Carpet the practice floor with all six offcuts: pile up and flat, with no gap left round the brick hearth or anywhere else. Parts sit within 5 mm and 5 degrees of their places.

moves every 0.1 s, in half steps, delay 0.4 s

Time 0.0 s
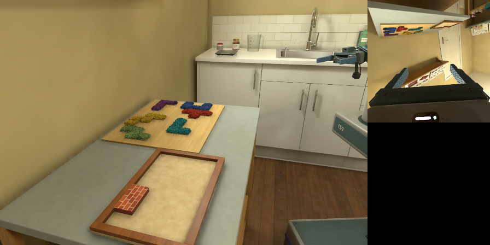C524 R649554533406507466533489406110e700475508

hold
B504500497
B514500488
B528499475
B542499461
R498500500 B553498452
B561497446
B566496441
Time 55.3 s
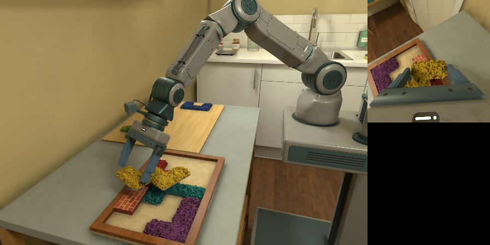C524 R463599392461581456425500566097e539507472

R505508429500462500500
R503524449500474500500
R502534474500486500500e486550483
R501526492
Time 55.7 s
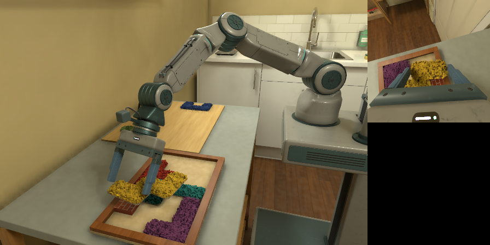C524 R464599376475581447409500542097e531522472

hold
hold
hold
R502500498
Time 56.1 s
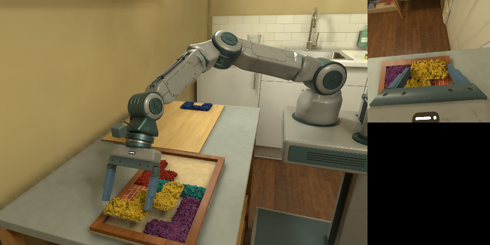C524 R464604369483581444405500530097e528533468

hold
hold
hold
R498502496
R497506490500498502500
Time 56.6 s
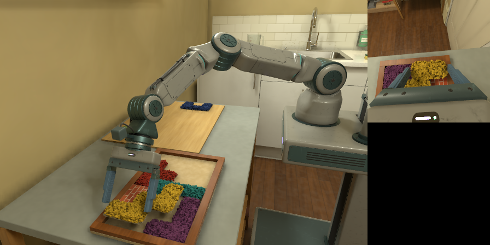C524 R464604369482581444405500530097e528533467

R499510486
R499510488
R499512494
R500512498
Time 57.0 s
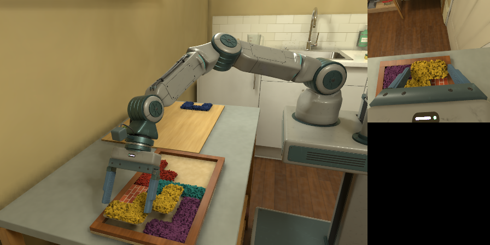C524 R464605368482581444404499529097e528534467

R500514500
R500514500
R498512502
R498514502
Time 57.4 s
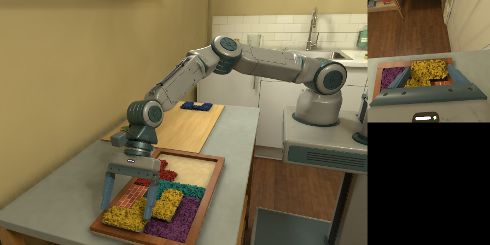C524 R464607367482581444404499529097e528536465

R498516502
hold
hold
R498504502
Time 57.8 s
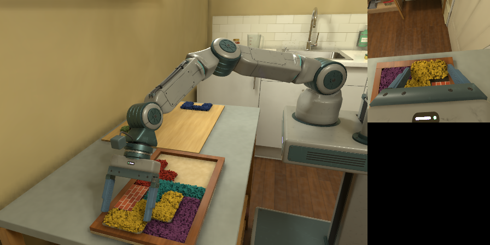C524 R464608367483580443404501529097e528537465

R498496502502500504500
R498492502
R498492502
R500496498
R498502498
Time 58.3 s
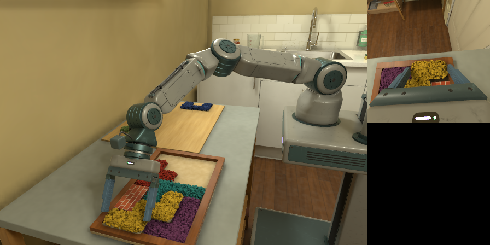C524 R464608367483580443404500529097e528536465

R498508500
R500512502
R502514500
R502514500
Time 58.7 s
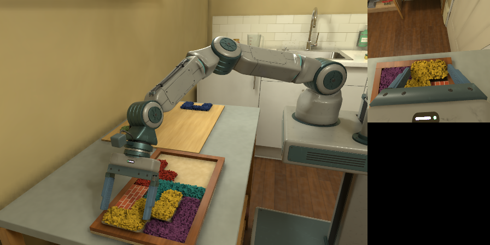C524 R463607367482580444404499529097e528536465

R502514500
R502514500
hold
hold
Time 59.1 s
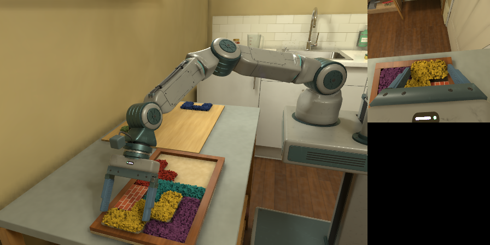C524 R463608367482580443405500530097e528537465

R502500500
R502488502
R505476508498498504500
R505468516494500503500
R506478524492500501500
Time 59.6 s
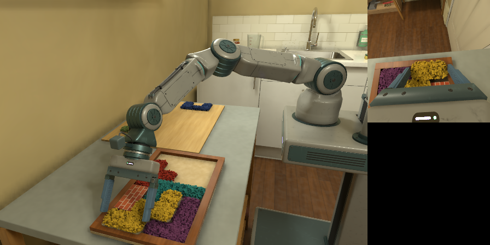C524 R463608367482580443405500530097e528537465

R506490524492500499500
R505496516
R503498508498500500500
hold
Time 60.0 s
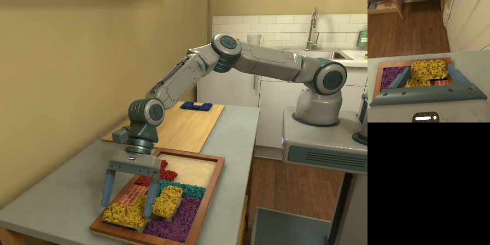C524 R464604368481579441404499529097e528532470

hold
hold
R495504490500500498500
R489510485498500496500
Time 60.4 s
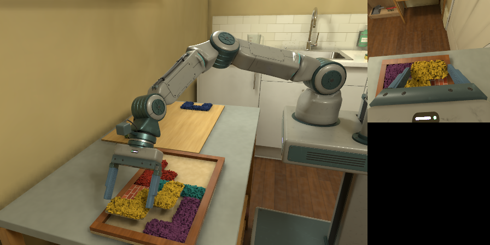C524 R465603371481577439404500529097e528532473

R486516483497500494500
R489518487498500496500
R493516491
R498518496
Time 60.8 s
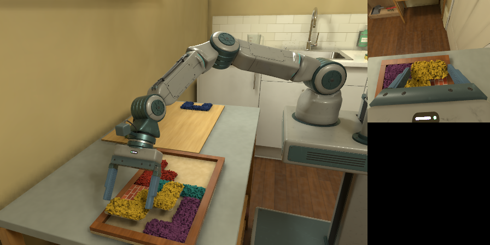C524 R464604370482577439404501529097e528534471

R500516500
R500516500
R500520502
R500522504
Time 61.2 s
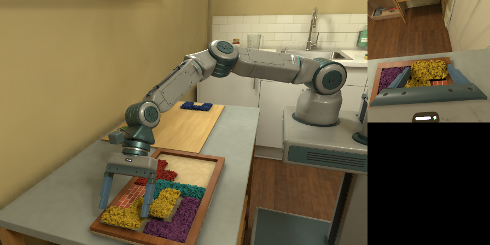C524 R462608368484577438404503529097e527539469

hold
R500524504
hold
hold
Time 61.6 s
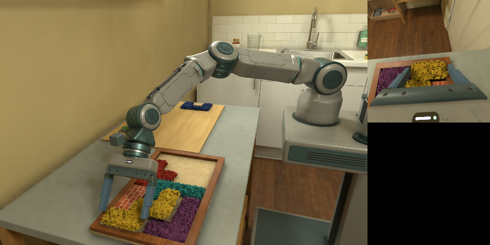C524 R462608368483576437404502529097e527539469

R502514502
R502504502502500496500
R500500504500500498500
R500498504496500498500
R500500504494502501500
R500502502494502501500
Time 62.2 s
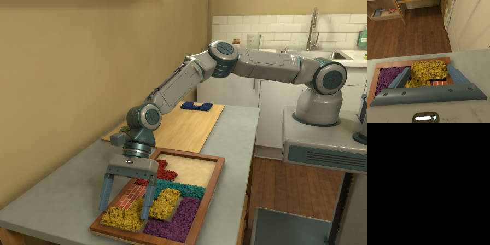C524 R462608368482576437404502529097e527539469

R502510500496500500500
R502516500
R502520500
R502522500
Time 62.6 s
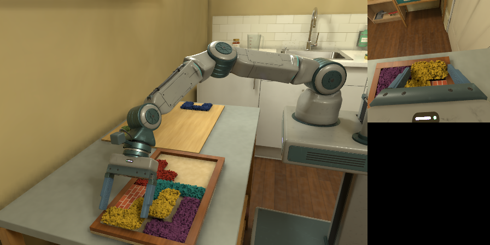C524 R462608368482574435405503530097e526539472

R502524500
hold
hold
R502508500
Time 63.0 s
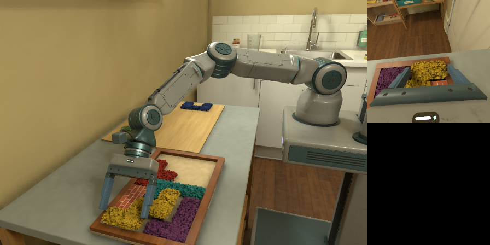C524 R462608368481572433405503530097e526540472

R500492498
R489482493500500500500e499504494
R479474486498500504500
R470482483497500506500
R470488483497500506500
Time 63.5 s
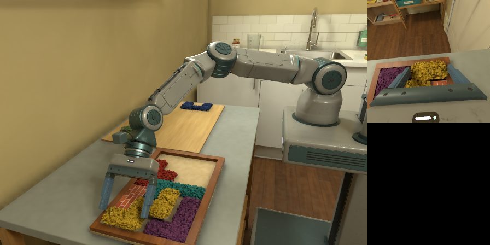C524 R462608368482573434404503529097e526540472

R479496490
hold
hold
hold
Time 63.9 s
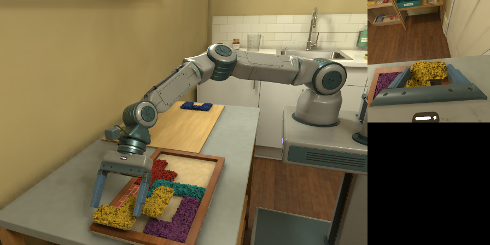C524 R457604365480571433404500529097e526543469

hold
R511500507498500500500
R523502514
R532502521
R536504521
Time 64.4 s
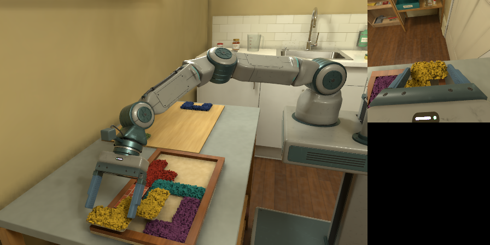C524 R456604365479571432404500530097e526543468

R528510515
R517516510
R506512503
R504506500
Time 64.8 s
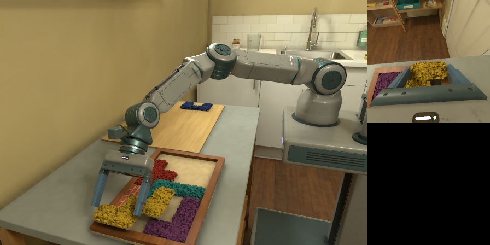C524 R460604367479570432404500530097e526539474

hold
hold
hold
R502500500
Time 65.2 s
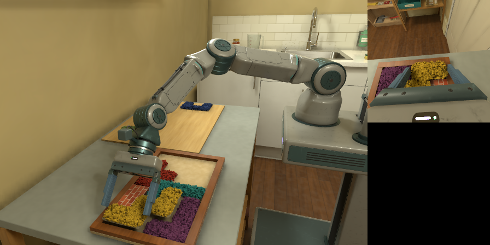C524 R463607369479570432404500530097e526538476

R502502500
hold
R500504502
R500508502
R500512502
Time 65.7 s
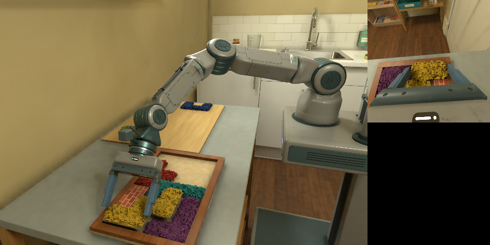C524 R464607369479570432404500529097e526538476

R500512500
R500510500
hold
R500504502
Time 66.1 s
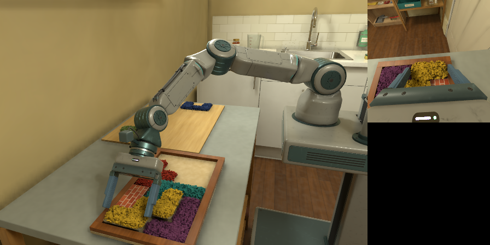C524 R464608369479570432404500530097e526539476

hold
hold
hold
R500498502500498500510
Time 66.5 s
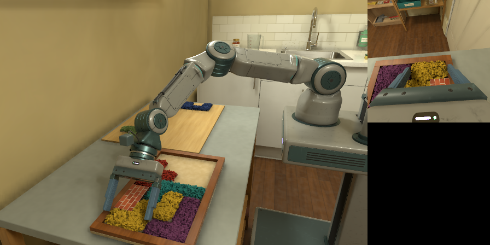C524 R464610369479570432404500530097e526540476

R500500502500500500505
R498496500500500500500
R500476500
R501452506500502500471
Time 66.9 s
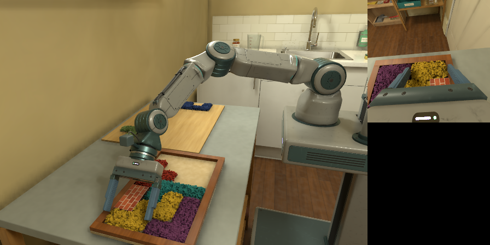C524 R464610369479570432404500529103e526540476

R501438532502512500500
R500440562502524500500
R498462587504534500500
R499486599504540498500
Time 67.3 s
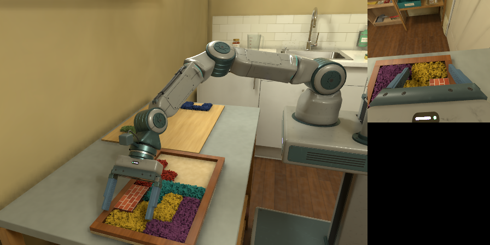C524 R463607370479570432404500529088e527537477

R499500600504540498500
R500502604504540496500
R498502605504540496500
R500502602504540498500
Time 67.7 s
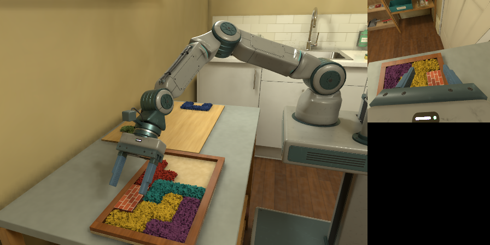C524 R463598383467571438411499546073e533516482

R500502602504540498500
R500500602504540496500
R498502603504540496500
R500502604504542496500
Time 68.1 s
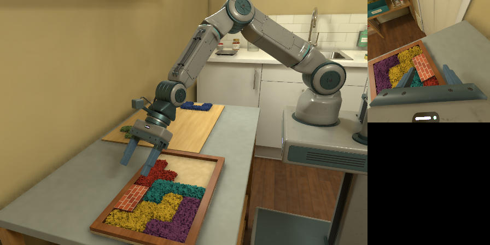C524 R463599404453573451428500569073e543500478

R500502602504542496500
R500500602502540496500
R500502602502540496500
R502504606502540496500
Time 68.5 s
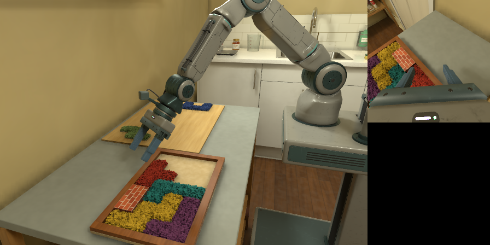C524 R463599424443575467450500586073e551491472

R502502604502540496500
R500504604502540496500
R500502604502540496500
R500504602502540496500
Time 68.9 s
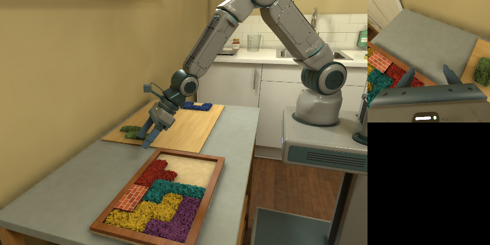C524 R463599446439577485476501597073e556488467

R495510601500540496500
R489520593500536496500
R482528566500524496500
R481532536500512498500
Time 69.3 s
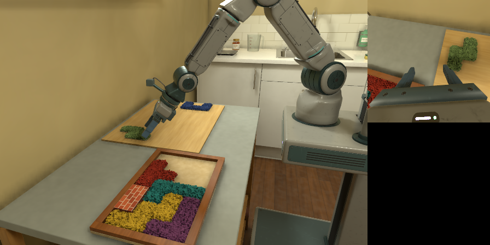C524 R462600467439579502504501600073e557488464

R485522513
R492510505
hold
hold
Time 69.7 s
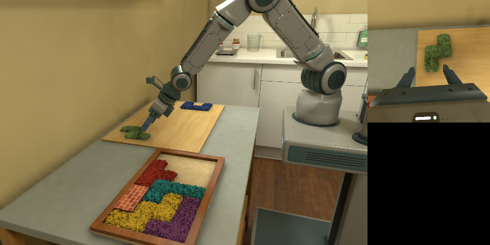C524 R460604483443581514525501597073e551493464

hold
R492514505502502500500
R483526508502504500500
R478532506
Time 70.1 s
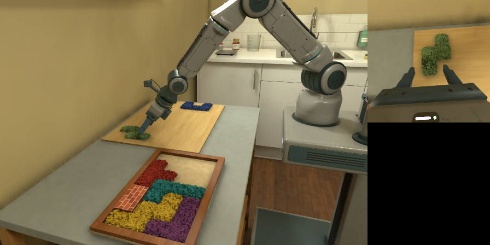C524 R458606484443581515526501597073e550494464

R480526506
R486522505
R486518503
hold
R496502500
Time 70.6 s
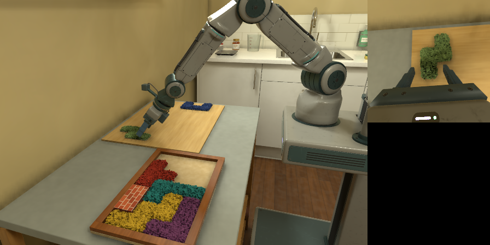C524 R455611485444581517528500596073e546499463

hold
R500500502500500500484
hold
R500500500
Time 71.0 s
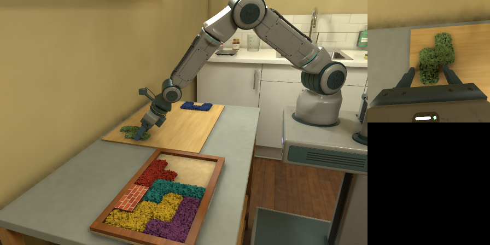C524 R453614485444581517528500596073e544502463

hold
R500500498500500500460
R500500500500500500460
R500500500500500500490
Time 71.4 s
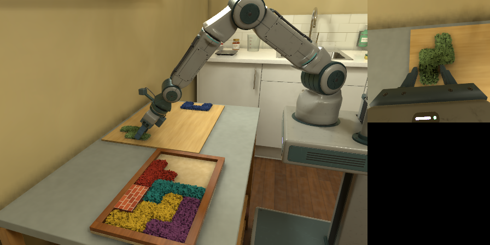C524 R453614486444581517528500596057e544502464

R500500500500500500490
R500500500500500500490
hold
hold
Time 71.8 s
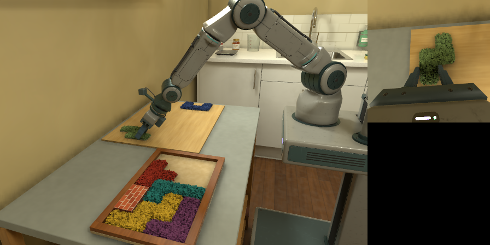C524 R453614485444581517528500596047e544502463

R502478500
R504454496
R516430478
R530428457
R546448433
R557474418
R564494410
